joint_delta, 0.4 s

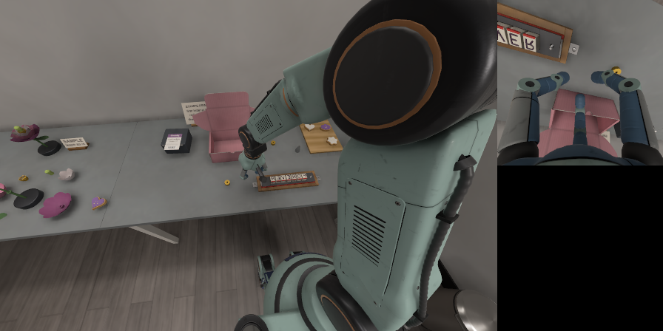R joints -22 19 122 -8 25 -49, 391 162 109, 12 4 -99, 20 98 6, 40, tips 0 -27 146, 24 14 146, -24 14 146. Torso joints 283. Base. Head -6 57. Camera 41 203 700, 54 -5 -84, -10 -100 0

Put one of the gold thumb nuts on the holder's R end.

R407592368509607146492t500500501i499499501m501500501 B500500500
